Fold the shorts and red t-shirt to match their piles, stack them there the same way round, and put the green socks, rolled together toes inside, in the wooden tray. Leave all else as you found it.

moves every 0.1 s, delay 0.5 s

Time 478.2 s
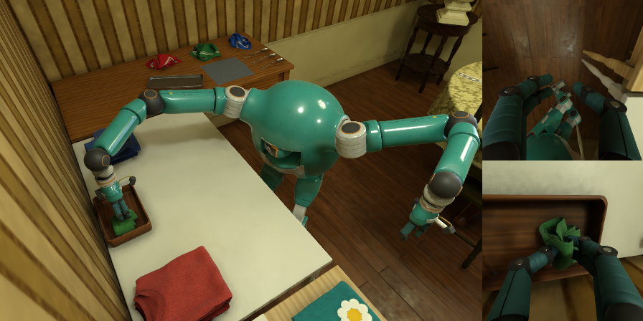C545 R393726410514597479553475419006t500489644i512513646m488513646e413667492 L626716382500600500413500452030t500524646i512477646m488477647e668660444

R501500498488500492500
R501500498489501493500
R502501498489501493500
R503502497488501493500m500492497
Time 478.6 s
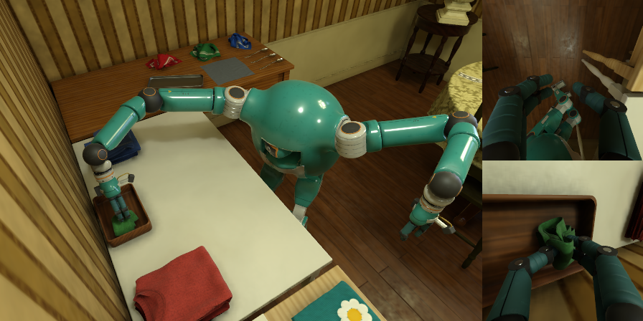C545 R393726409523590463548456424006t500489644i512513646m488513646e411670499 L626716382500600500413500452030t500524646i512477646m488477647e668660444

R502504496488501493500t500507497
R502505496489501493500
R502505496491501494500
R502505496494501496500t500507497
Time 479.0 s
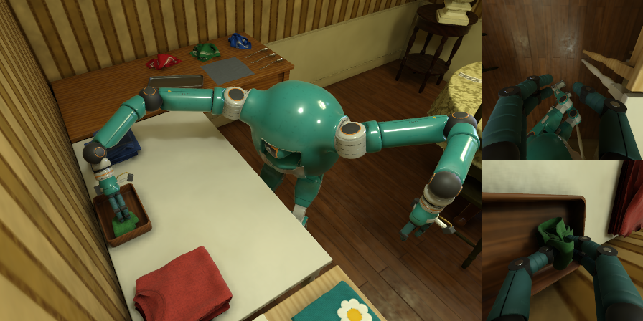C545 R394726408532579448542439433006t500490644i512513646m488513646e410672504 L626716382500600500413500452030t500524646i512477646m488477647e668661444

R502505497i500492497
R501504498
Rt500508497m500491497
hold
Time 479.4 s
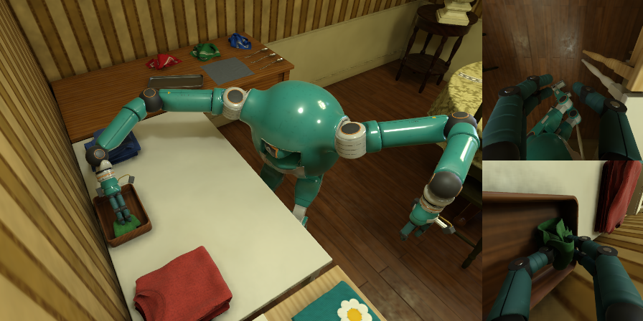C545 R395727406539566436534425443006t500490644i512513646m488513647e409677508 L626716382500600500413500452030t500524646i512477646m488477647e668661444

hold
R500500500501500501500t500505498i500494498m500494497
R500499501502500501500t500494501i500504500m500503499
R500499501504500502500t500482502i500515500m500514500
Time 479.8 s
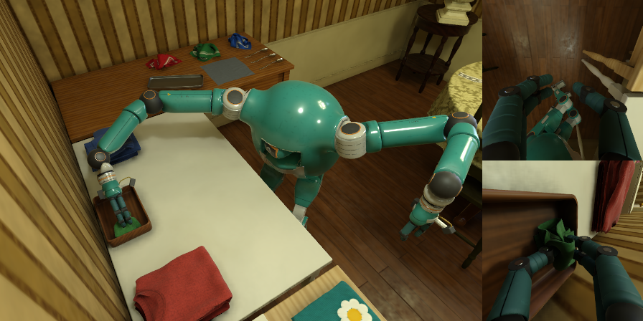C545 R396729405539564434533423445006t500490644i512513646m488513647e409678508 L626716382500600500413500452030t500524646i512477646m488477647e668661444

R500500501507500504500t500478501i500518500m500517500
R499500502509500506500t500481500i500515500m500515500
R499501503510500506500t500491500i500508500m500508500
R499500502512499507500
R498500502513499508500
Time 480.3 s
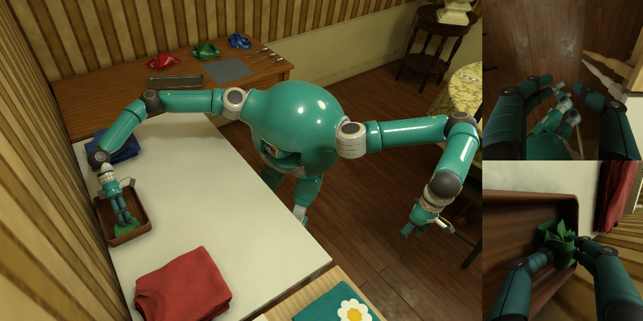C545 R396729405538567436534426442016t500484645i512517647m488517646e409677507 L626716382500600500413500452030t500524646i512477646m488477647e668661444

R498500503513500508500
R498500503512500507500
R498500503512500507500
R499500503512500507500
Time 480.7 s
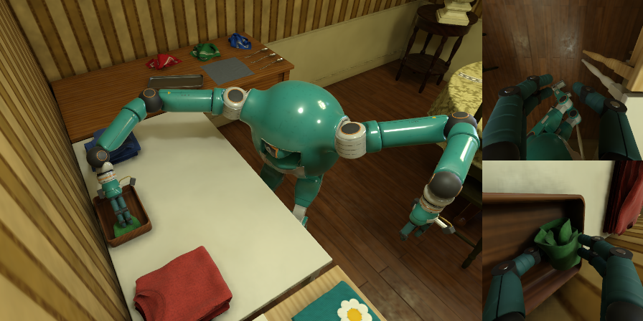C545 R395729407532579448541439432048t500467645i512532647m488531647e410674504 L626716382500600500413500452030t500524646i512477646m488477647e668661444

R498500503511500507500
R498499502510500507500
R498499502509500506500
R499500502508500505500
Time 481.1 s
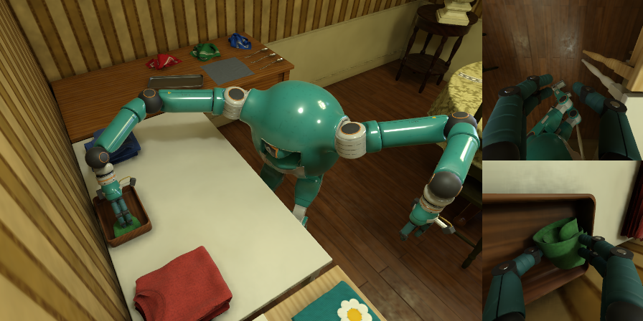C545 R394729408522590464547457422048t500467645i512532647m488531647e411671498 L626716382500600500413500452030t500524646i512477646m488477647e668660444

R499499501505500503500
R500500500
hold
hold
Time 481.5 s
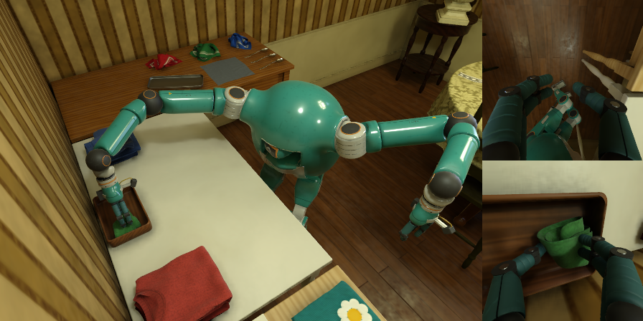C545 R393729410513597478550474417048t500467645i512532647m488531647e413669492 L626716382500600500413500452030t500524646i512477646m488477647e668660444

R499498503t500496500i500504500m500504500
R497495505t500488500i500512500m500513500
R497491505t500480500i500520500m500521500
R499487503t500483500i500517500
R501485502
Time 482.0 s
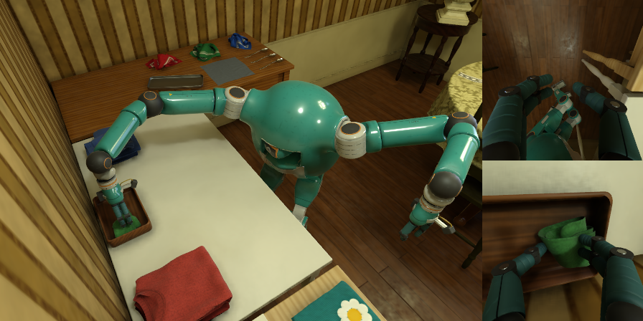C545 R393729410510598482550479416048t500467645i512532647m488532647e413668490 L626716382500600500413500452030t500524646i512477646m488477647e668661444

R502485502
R503487502501500500500
R506487502502500501500
R508488502
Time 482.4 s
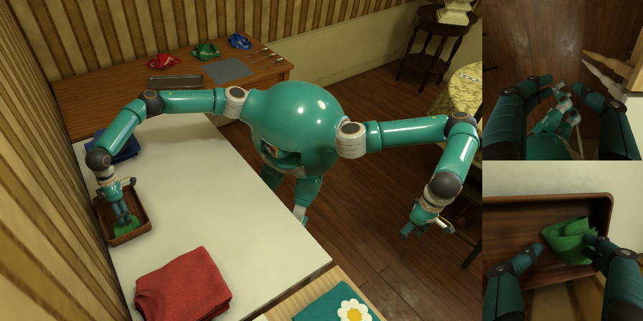C545 R392727412510598482550479416076t500453646i512546647m488546647e413667492 L626716382500600500413500452030t500524646i512477646m488477647e668661444

R509489503501500501500
R510489504502500501500
R510489503
R510490503501500500500e501492503
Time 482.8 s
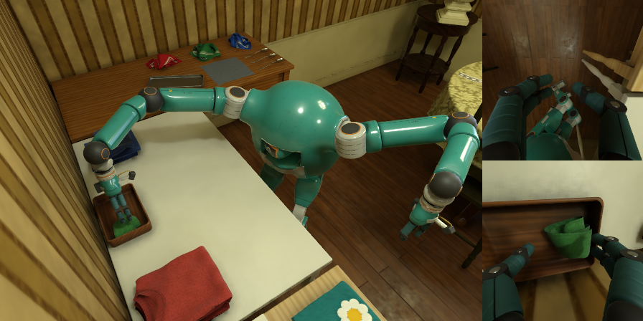C545 R393720413510598483550480416089t500446646i512552647m488553647e413665493 L626716382500600500413500452030t500524646i512477646m488477647e668661444

R511491504501500501500
R512492504502500501500
R512493504
R512493504502500501500
